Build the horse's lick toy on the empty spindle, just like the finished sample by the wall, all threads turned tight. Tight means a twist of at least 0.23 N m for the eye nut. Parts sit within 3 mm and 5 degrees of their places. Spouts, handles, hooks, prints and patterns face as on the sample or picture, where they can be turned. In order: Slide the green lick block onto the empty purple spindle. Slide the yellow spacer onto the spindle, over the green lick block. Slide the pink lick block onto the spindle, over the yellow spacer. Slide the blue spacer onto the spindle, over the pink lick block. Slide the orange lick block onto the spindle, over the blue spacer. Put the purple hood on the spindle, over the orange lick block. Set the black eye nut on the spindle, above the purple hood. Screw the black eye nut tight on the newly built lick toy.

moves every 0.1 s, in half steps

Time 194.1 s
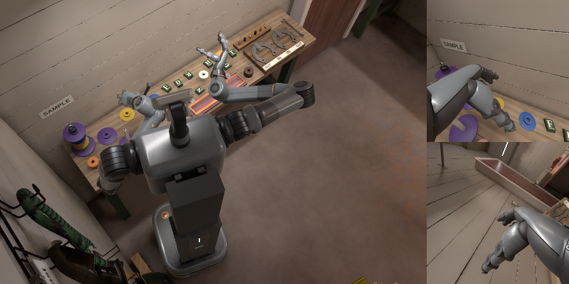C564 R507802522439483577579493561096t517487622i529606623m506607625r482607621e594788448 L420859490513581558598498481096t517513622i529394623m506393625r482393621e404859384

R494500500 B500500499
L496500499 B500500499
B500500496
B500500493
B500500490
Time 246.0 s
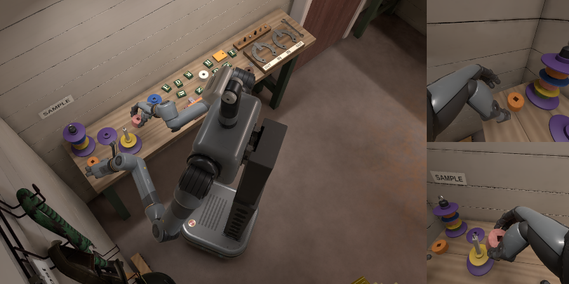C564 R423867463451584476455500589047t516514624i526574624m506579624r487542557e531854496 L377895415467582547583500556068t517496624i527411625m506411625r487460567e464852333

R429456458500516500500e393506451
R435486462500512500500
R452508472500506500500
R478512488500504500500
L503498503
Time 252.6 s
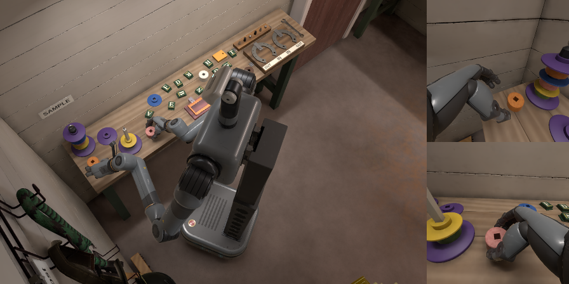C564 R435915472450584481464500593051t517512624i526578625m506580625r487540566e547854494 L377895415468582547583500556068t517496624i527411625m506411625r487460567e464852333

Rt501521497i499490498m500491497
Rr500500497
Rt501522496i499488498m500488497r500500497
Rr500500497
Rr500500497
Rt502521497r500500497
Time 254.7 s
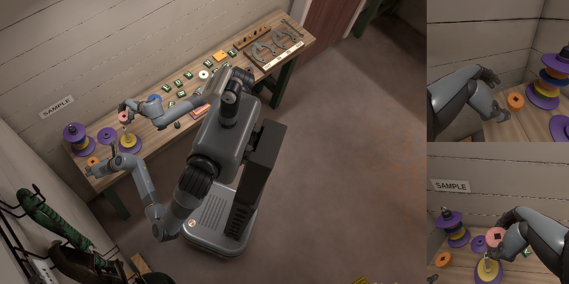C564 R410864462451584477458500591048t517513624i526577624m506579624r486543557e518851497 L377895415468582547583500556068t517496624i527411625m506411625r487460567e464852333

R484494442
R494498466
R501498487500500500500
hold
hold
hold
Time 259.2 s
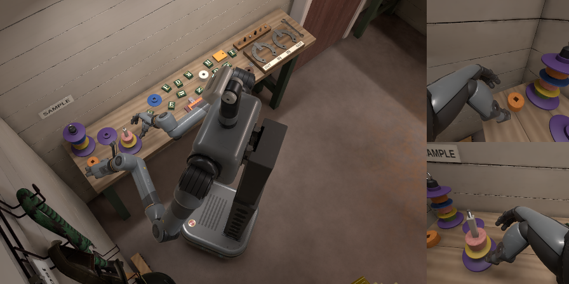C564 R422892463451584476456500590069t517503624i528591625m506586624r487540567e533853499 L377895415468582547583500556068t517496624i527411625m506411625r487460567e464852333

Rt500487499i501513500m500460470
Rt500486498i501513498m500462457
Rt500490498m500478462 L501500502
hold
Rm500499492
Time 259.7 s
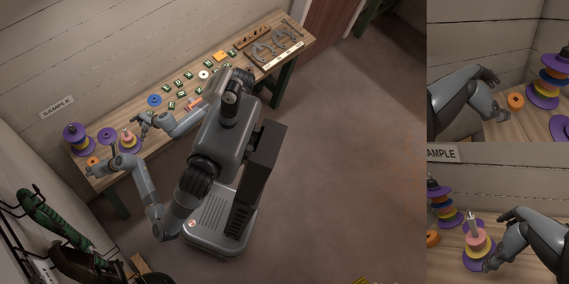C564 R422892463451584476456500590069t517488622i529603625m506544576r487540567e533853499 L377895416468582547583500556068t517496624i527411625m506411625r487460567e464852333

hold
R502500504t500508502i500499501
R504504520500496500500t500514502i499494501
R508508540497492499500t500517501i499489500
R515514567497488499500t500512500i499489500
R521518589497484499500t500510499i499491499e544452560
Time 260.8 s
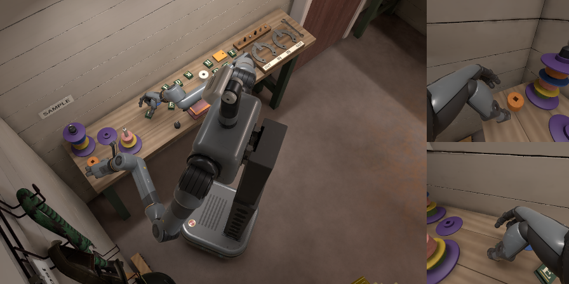C564 R430899498460584463438505578033t517514623i527583625m506544575r487540566e548833519 L377895416468582547583500556068t517496624i527411625m506411625r487460567e464852333

R521522602496480500500t500501500i499494500m500500499r500500501 L499500498
R520520600497482499500t501511499i499487498m500500497r500500497
R520518596497484499500t500501500i500498500m500500499r500499500
R515516574497486499500t500498500i500503500m500500501
R511510554499490498500r500500502
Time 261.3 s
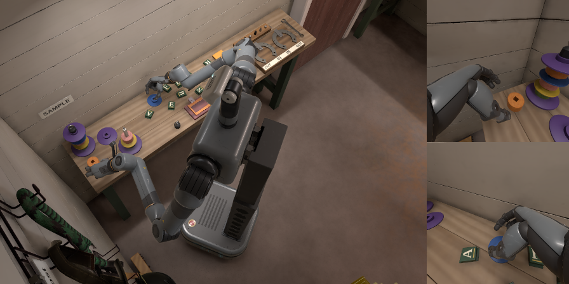C564 R435905523467582454426508567027t517517623i526576625m506544574r487540566e547819527 L377895415468582547583500556068t517496624i527411625m506411625r487460567e464851333

R507504527
R503502507
R500502500500500500500
R500500500
hold
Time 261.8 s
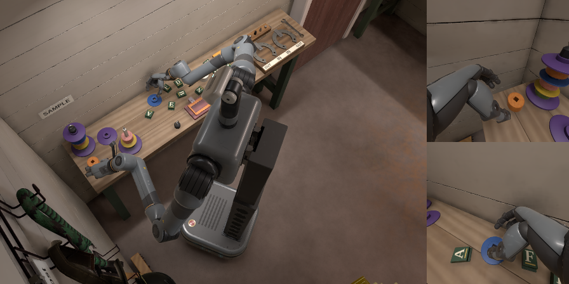C564 R436905527469583453425509565031t517514623i526579625m506544575r487540567e546817529 L377895415468582547583500556068t517496624i527411625m506411625r487460567e464851333

R502502499 L501500502
R501514497
R500528494
R499536492
R500540496
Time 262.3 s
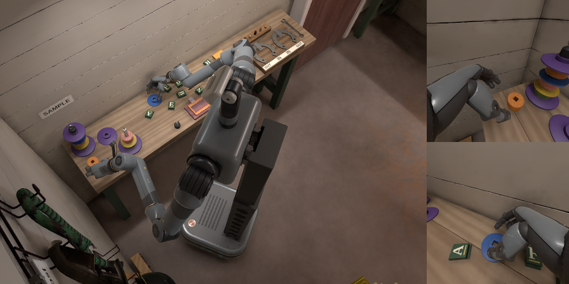C564 R436911526469583453425509565031t517514623i526579625m506544575r487540567e545822527 L377895416468582547583500556068t517496624i527411625m506411625r487460567e464852333

R501536497
R501528497
R499524498
R500522500
R500514500
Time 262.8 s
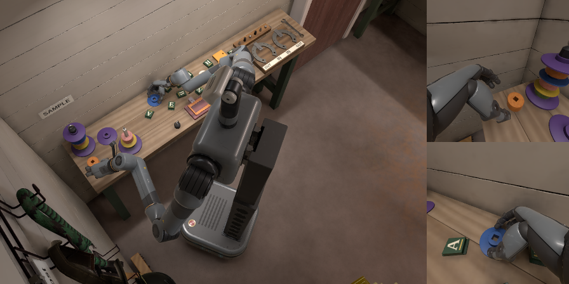C564 R436919525469583453425509565031t517514623i526579625m506544575r487540567e544828523 L377895416468582547583500556068t517496624i527411625m506411625r487460567e464852333

hold
R499504498
hold
Rt499503500i500498500
Rt499508500i499493500
Rt499513500i499488500
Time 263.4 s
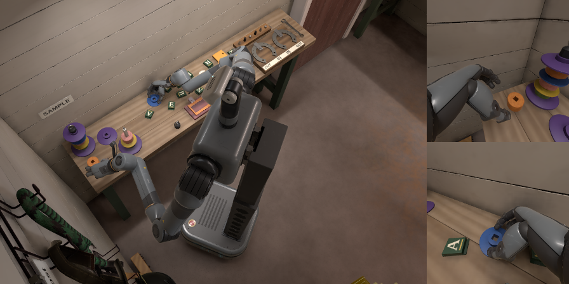C564 R436919525469582453425509565027t518516624i526575625m506544575r487540567e544828523 L377895415468582547583500556068t517496624i527411625m506411625r487460567e464852333

Ri499489500
Rt499502500i500498500
Rt499506498i499493498m500500498r500500498 L498500501
Rt500513497i499487496m500500497r500500497
Rt500516496i499485495
R503504501t500518496i499483495m500500497r500500497
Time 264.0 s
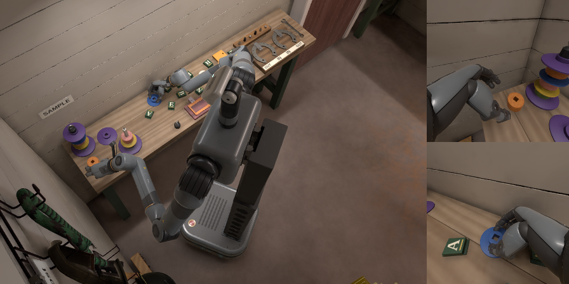C564 R436919525469582453425509565017t518523623i526569624m506544573r487540565e543828523 L377895415468582547583500556068t517496624i527411625m506411625r487460567e464851333

Rm500500497r500500497
Rt500517496m500500497r500500497
Rm500500497r500500497
hold
R503502501m500500497r500500497
R503484501
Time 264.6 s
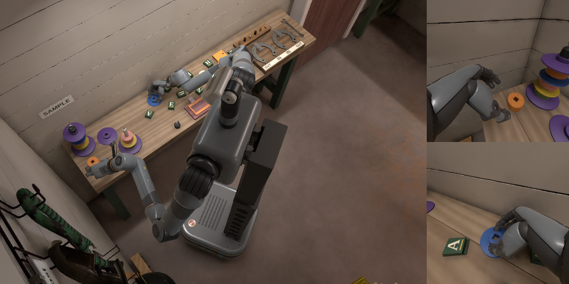C564 R436918525469582453425509565017t518524623i526569624m506544567r487540560e544828523 L377895415467582547583500556068t517496624i527411625m506411625r487460567e464851333

R500462500500498500500m500500497r500501498
R493436488500496500500t502514497i499486496
R489420472500494500500t503508498i499491498m500501498r500501499
R481420449500494500500t503507499i499493499r500501499
R471426430500494500500t503509498i499491498r500501499e488460518
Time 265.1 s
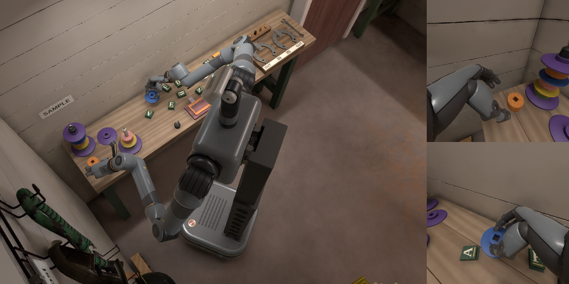C564 R435904522470583452423509563017t516523623i526569624m506545564r487542557e545817529 L377895416468582547583500556068t517496624i527411625m506411625r487460567e464851333

R467432421500494500500t503512498i499488497r500501499e480470515
R467436421500494500500t503514497i499486496e477476512
R470438422t503515497i499485496
R470436422500494500500t503517496i499483495
R470436422498494501500
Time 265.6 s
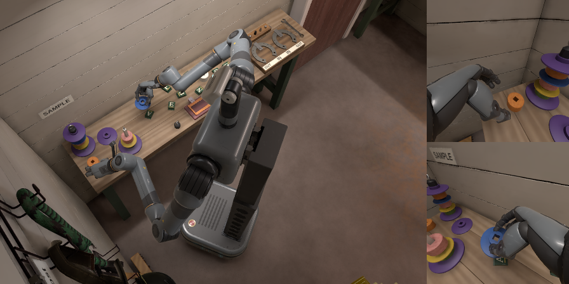C564 R425885498472583451420509559017t517524623i525568624m506545564r486543556e539811532 L377895416468582547583500556068t517496624i527411625m506411625r487460567e464852333

R467436421498494501500t503515497i499486496
R467438421499494498500t503512498i499488497
R466442419499494498500t503514497i499486496e448498500
R466446417500494500500t503513497i499488497
R465452415500492500500t502507499i499493499
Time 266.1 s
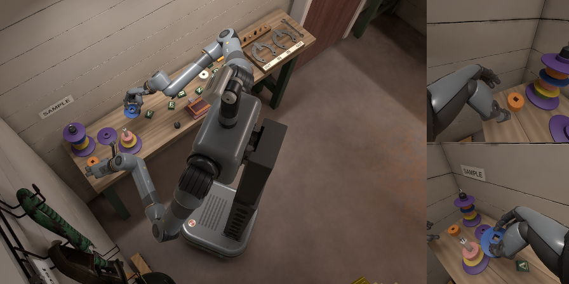C564 R416869477475582449417509555017t517523623i525568624m506545564r486543556e527812531 L377895415468582547583500556068t517496624i527411625m506411625r487460567e464852333

R465464411500492500500
R467482414
R473500435501498502500e449528476
R482514457501498502500
R491514478i499493498
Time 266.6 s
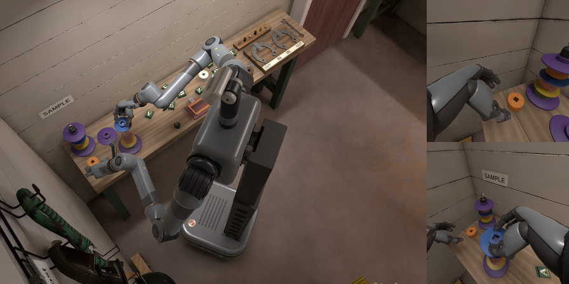C564 R409865458477583448415509552018t518523624i526569625m506545564r486543556e512819526 L377895415468582547583500556068t517496624i527411625m506411625r487460567e464852333

R498506494
hold
hold
R503512503501498497500
R505524507500496496500
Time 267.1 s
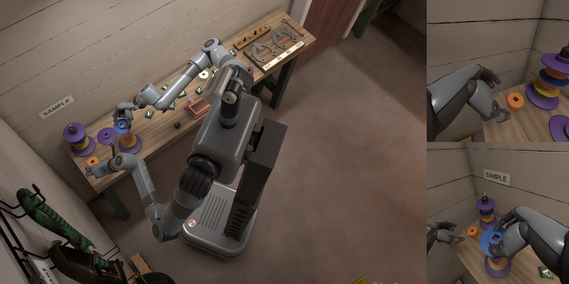C564 R409867457478583448414509551018t518523624i526569625m506545564r486543556e512820525 L377895415468582547583500556068t517496624i527411625m506411625r487460567e464852333

R503528507500496496500
R501526502
R502524499
R502526499
R500526500
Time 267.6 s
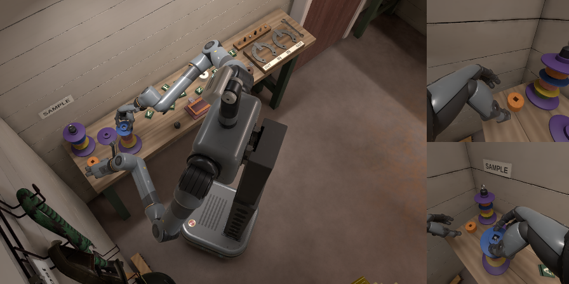C564 R409874458481583448414511549018t518523624i526569625m506545564r486543556e513822524 L377895416468582547583500556068t517496624i527411625m506411625r487460567e464852333

R499528498
R500542500e501516491
R500552500e502520488
R501556502
R500552500
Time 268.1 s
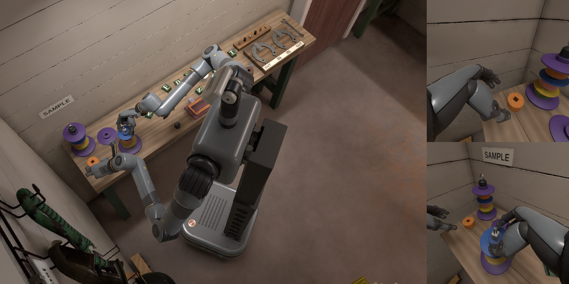C564 R409885457481583448414511549018t518523624i526569625m506545564r486543556e513827521 L377895415468582547583500556068t517496624i527411625m506411625r487460567e464852333

R502540499
R500524500
R501512502
hold
Rt502510498i499491498
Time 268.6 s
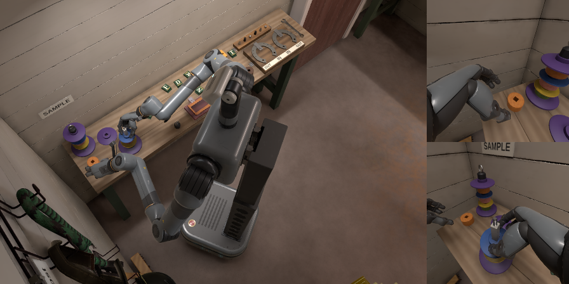C564 R409892457481583448414510549018t518522624i526569625m506545564r486543556e514831519 L377895415468582547583500556068t517496624i527411625m506411625r487460567e464852333

Rt502512497i499489497
Rt502510498i499491498
R501500502t501503500i500497500
Rt500499500i500501500
R500498500t500498500i500501500
Rt500498500i500502500
Rt500498500i500502500
Rt500495500i501506500m500500502r500499502
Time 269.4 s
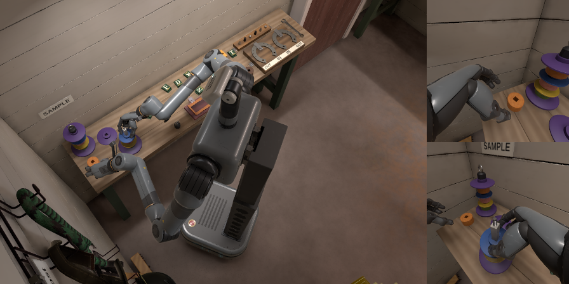C564 R409892458481583448414511549022t518520624i526572625m506545564r486543556e514831519 L377895415468582547583500556068t517496624i527411625m506411625r487460567e464852333

Ri501508500m500499505r500499505
Rt499496500i500505500m500498507r500497506
Rm500499507r500498506
R500500500500498500500m500500506r500499505
Rr500500504
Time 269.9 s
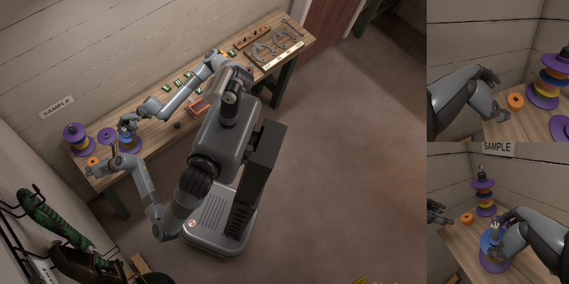C564 R409892457481583448413511549029t517515624i526578625m506544573r487540565e514830519 L377895415468582547583500556068t517496624i527411625m506411625r487460567e464852333

hold
R500498500m500500501 L498502501t500501500i500499500m500499500
R502490506m500500501 L492508506501506502500
R504480516500498500500 L480516515503512501500
R511476532498496501500 L470524521503518501500
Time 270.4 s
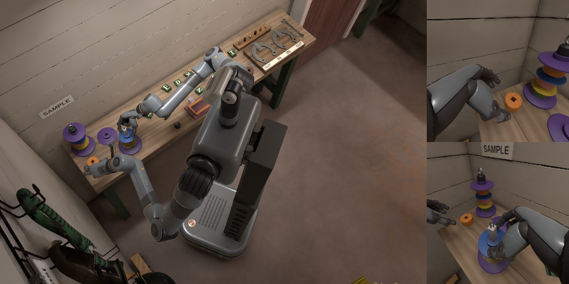C564 R410890459481583448413511548029t517515624i526578625m506544575r487540566e514829521 L375897417469581549585500553069t517496624i527411625m506410625r487460567e463851334

R517474547498496501500e525458533 L464528528503520503500
R518458560498494501500e528440541 L468524526503518503500
R511436558496492502500e521424541 L476518521503514501500
R491418536496492502500 L489508509503508501500
R467412514498492501500
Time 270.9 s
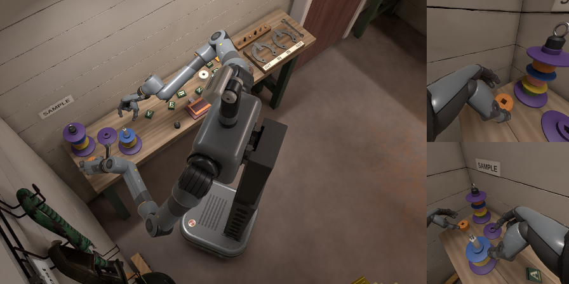C564 R411873472483582444410510542029t517515624i526578625m506544575r487540566e520813530 L368902423475579556592500540069t517496624i527411625m506410625r487460567e458850337

R435430501498490501500 L500500496
R413460504498490501500
R403494506496492502500
R404522507496494502500
R421554509498494501500
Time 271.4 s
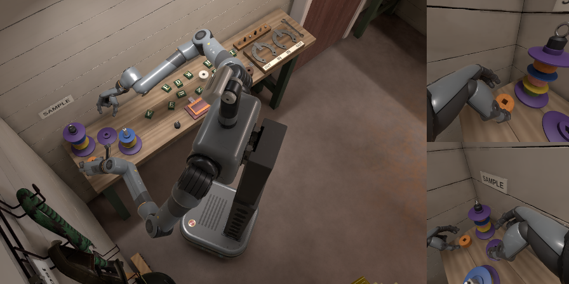C564 R390868473487580441407511535029t517515624i526578625m506544575r487540566e501807526 L368902422475579556591500540069t517496624i527411625m506410625r487460567e458850337

R442578507498492501500e437520457 L501500502
R460596503496492502500e447524455
R469602504497492503500e450528452
R478602505499494503500
R483596505501494502500
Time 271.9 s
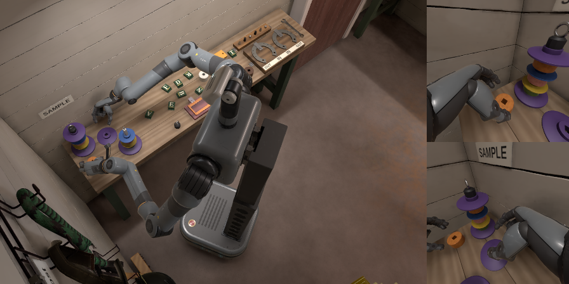C564 R378894474491578438404510526029t517515624i526578625m506544575r487540566e486813513 L368902423475579556591500540069t517496624i527411625m506410625r487460567e458850337

R488578503500496500500
R494554502500498500500
R501528502500498500500
hold
hold
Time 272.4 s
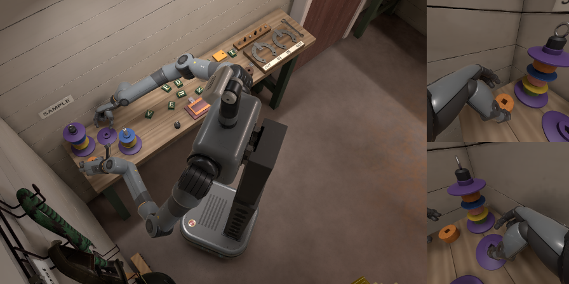C564 R378904474493577437403511524029t517515624i526578625m506544575r487540566e483822504 L368902423475579556591500540069t517496624i527411625m506410625r487460567e458850337

hold
R497500499 L496514506
L490528513
L488538518
L490540517e491504530
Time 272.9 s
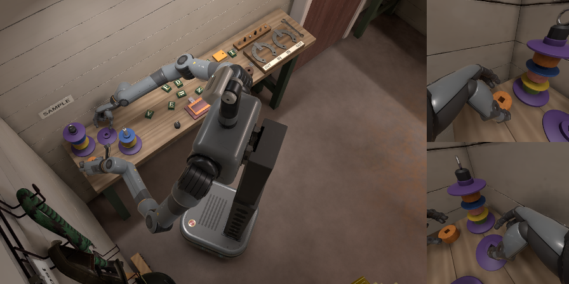C564 R377904474493578437404511524029t517515624i526578625m506544575r487540566e483822504 L366907425475579556591500540069t517496624i527410625m506410625r487460567e458851342

L495534513
L497528508
L498524501
L500522500
L500514500
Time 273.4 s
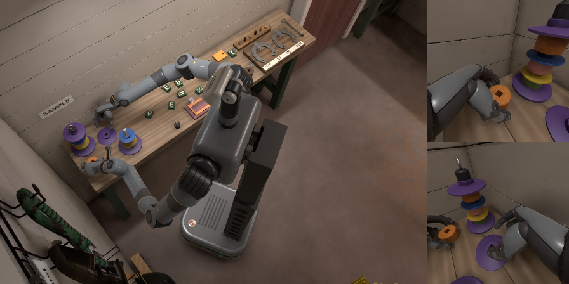C564 R377904474493578437404511524029t517515624i526578625m506544575r487540566e483822504 L365916426475579556591500541069t517496624i527411625m506410625r487460567e457852346

hold
hold
Lt500498500i500503500m500503500
Lt500492500i499509500m500508500
Lt500488500i499512500m500512500
Lt500489500i499512500m500512500
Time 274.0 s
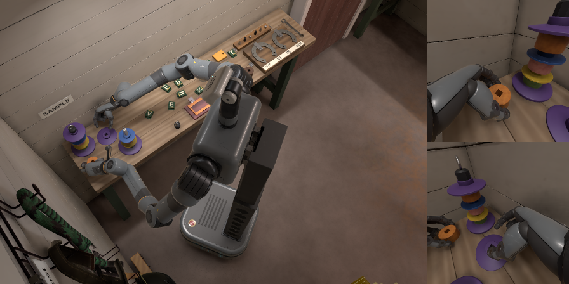C564 R377904474493578437404511524029t517515624i526578625m506544575r487540566e483822504 L365916426475579556591500541056t517490624i527418625m506417625r487460567e457852347

Lt500490500i500505500m500505500
Lt500498500i500501500m500501500
Lt501489499i500504500m500504499r500500498
Lt501482498i499508499m500509498r500500497
Lt501479497i499510499m500510497
Lt501478496i499512498m500513497r500500497
Lr500500497
hold
Lr500500497
L502496499
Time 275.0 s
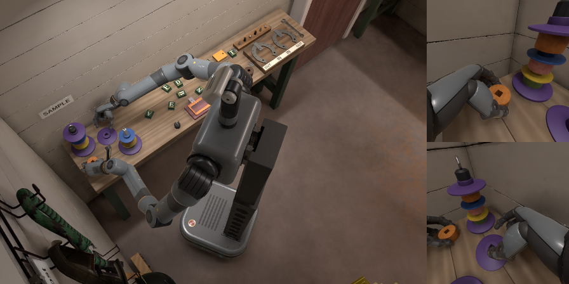C564 R377904474493578437404511524029t517515624i526578625m506544575r487540566e483822504 L365916426475579556591500541048t517486624i526423625m506421625r487460561e457852347

L502478499
L502452499500502500500r500499497
L509424507500504500500e488484466
L525406513500506500500e489482463
L543404525500506500500e497488471
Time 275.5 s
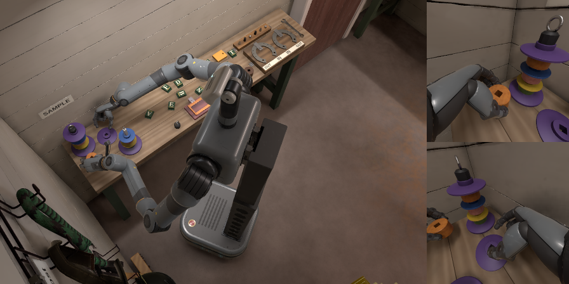C564 R377904474493578437404511524029t517515624i526578625m506544575r487540566e483822504 L368902428477579556592500538048t516486624i526423625m506421625r487459557e456850340

L556410535500506500500t503478496r500498499e501494482
R503500501 L563414541500506500500e501498493
L565416542500506500500
L564418540500506500500
L565416542500506500500e494500511
